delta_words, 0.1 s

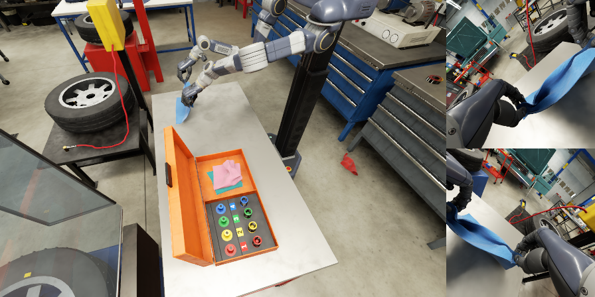R -237 682 1097, -12 99 -5, -93 -13 -35, 0, tips 17 43 123, 23 57 125, 7 55 125, -10 43 56, -22 42 51. L -190 708 905, -10 99 -2, 98 10 15, 0, tips 16 -43 122, 23 -58 125, 6 -57 124, -10 -43 56, -22 -42 51. Base. Camera 817, -1 77 63, 100 1 0

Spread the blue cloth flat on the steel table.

R right 2 up 20 near 11 tipnear 1 cw 1 tipleft 2t501520491i498488495m499489495r500500500l501499501 L right 4 up 24 near 13 ccw 1 tipleft 2 close 1t502482492i499511495m500508496r500500500l501501500 B500500500
